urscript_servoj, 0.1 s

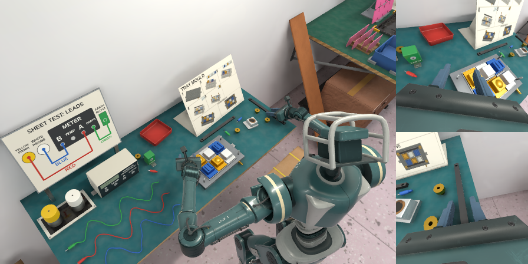R joints 41 34 -42 77 -134 39 3, 671 -217 19, 76 31 -58, 38 -92 1, 36. L joints 100 102 -113 124 -112 26 17, 450 393 140, 79 -22 -57, -26 -97 2, 53. Torso joints 399. Base. Camera -352 701 1362, 58 -26 -77, -36 -93 4
servoj([0.7144, 0.5989, -0.7338, 1.3471, -2.3352, 0.6730, 0.0543]) # right
rq_move(171) # right
servoj([1.7519, 1.7833, -1.9650, 2.1632, -1.9557, 0.4617, 0.2992]) # left
rq_move(131) # left
set_torso([0.399])
set_base([0.000, 0.000, 0.0000])

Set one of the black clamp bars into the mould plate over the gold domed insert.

rq_move(254) # right
